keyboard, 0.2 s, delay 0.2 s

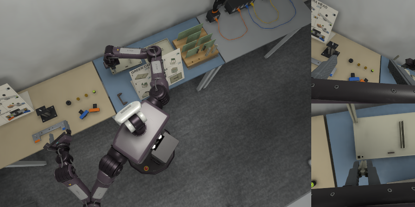R -310 1440 716, -12 95 29, 92 0 39, 15. L -534 1162 174, -44 42 80, 75 -33 58, 110. Base. Camera 2406, 2 96 27, 100 -2 0

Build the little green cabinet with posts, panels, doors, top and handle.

R> a1 x15
